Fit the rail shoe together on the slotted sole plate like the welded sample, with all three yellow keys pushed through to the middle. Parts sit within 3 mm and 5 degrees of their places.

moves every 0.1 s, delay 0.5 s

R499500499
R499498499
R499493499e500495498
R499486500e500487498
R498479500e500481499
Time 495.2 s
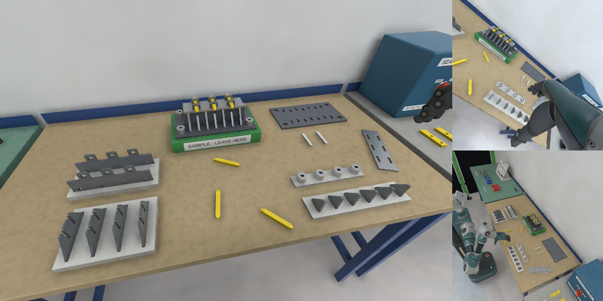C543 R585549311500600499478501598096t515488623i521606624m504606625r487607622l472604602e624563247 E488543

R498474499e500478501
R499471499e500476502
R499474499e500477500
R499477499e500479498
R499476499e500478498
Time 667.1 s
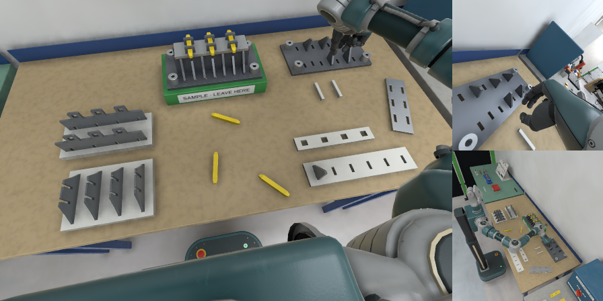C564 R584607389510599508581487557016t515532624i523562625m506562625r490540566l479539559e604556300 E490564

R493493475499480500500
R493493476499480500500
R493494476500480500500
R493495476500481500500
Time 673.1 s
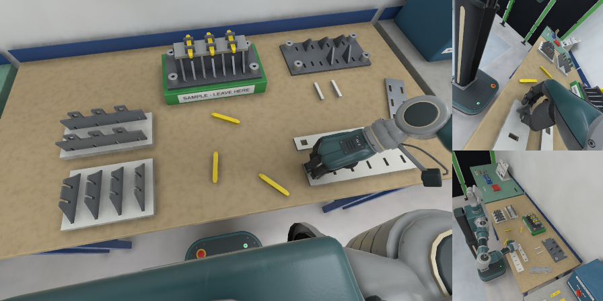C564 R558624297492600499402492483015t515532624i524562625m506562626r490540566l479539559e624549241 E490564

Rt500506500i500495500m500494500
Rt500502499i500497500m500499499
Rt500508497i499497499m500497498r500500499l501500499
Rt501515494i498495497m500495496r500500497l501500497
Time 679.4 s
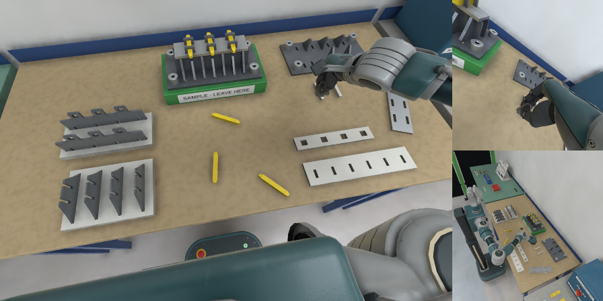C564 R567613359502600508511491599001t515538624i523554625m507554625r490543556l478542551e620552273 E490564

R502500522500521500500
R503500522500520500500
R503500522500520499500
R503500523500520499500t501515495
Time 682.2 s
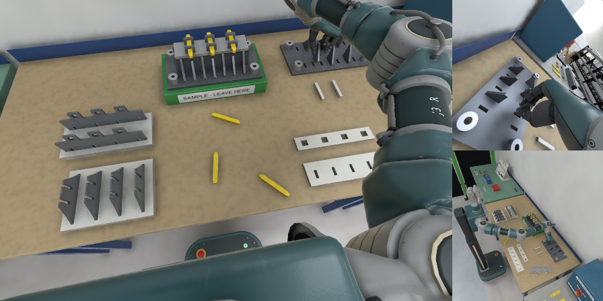C564 R574618402510599491598492518001t515538624i524554625m507554625r490543556l478542551e570560323 E490564

R502503500502500500500
R500503499504500501500
R499503497509500501500
R500499498498500500500t502515495m499490495
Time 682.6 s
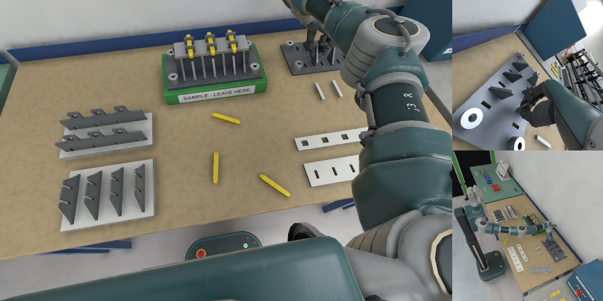C564 R574620403511598482598492519001t515538624i524554625m507554625r490543556l478542551e563561325 E490564

R500499499495500499500
hold
hold
hold
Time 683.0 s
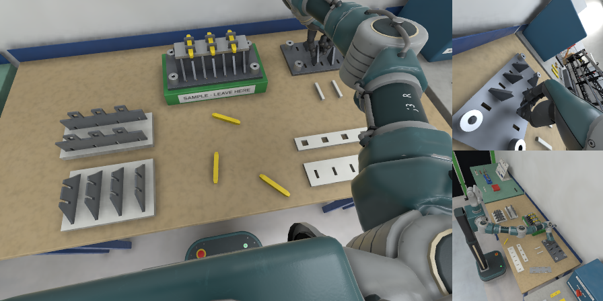C564 R575620403511598485598492518001t515539624i524554625m507554626r490543556l478542551e567562324 E490564

hold
R499497498
R499496499
R499495498
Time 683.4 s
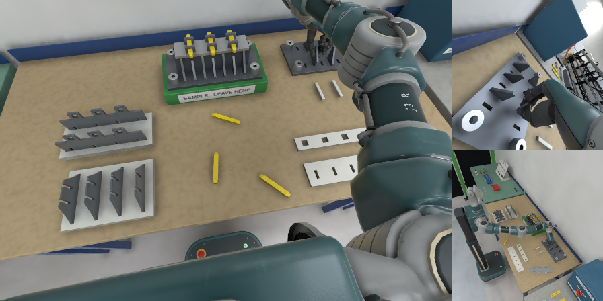C564 R575620403511598482598492519001t515538624i524554625m507554626r490543556l478542551e564562325 E490564

R498496496501500500500
R498497495
R499500496
R499502498
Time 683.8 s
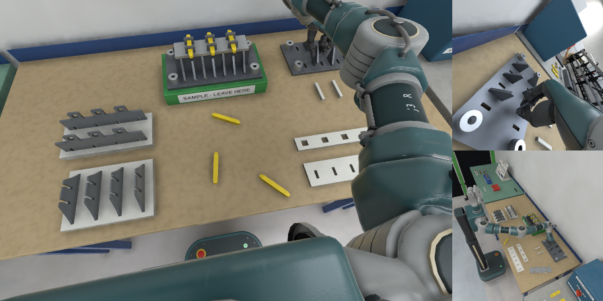C564 R575620403511598483598492519001t515538624i524554625m507554626r490543556l478542551e563561325 E490564

R500502500
R500501500502500500500
R500500499505501500500
R500500496509500501500t503516494i499494498
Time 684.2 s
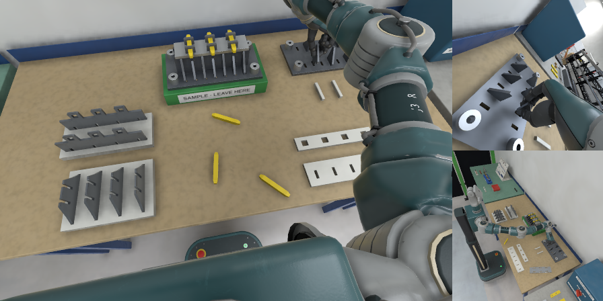C564 R574619402511598484598492518001t515538624i524554625m507554626r490543556l478542551e565561325 E490564

R500500494514500502500
R500501492514500502500
R500503494509500502500
R499504496504500501500
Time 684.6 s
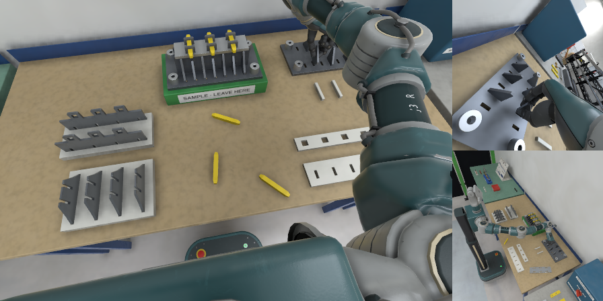C564 R575620403511598485598492518001t515538624i524554625m507554626r490543556l478542551e566562324 E490564

R499504498
hold
hold
hold
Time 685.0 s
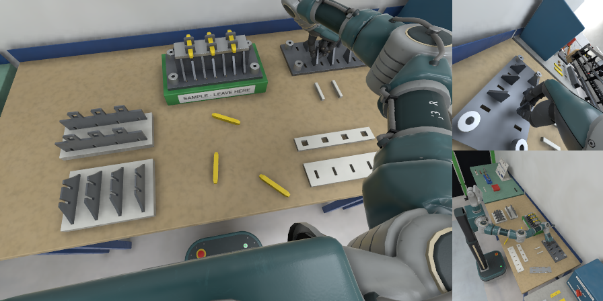C564 R575621402509600502598491517001t516538624i525555625m507554626r490543556l478542551e578562319 E490564

hold
Rt501511497i498495499m499493497
Rt500503499i500499499m500498499
Rt500499500i500501500m500501500
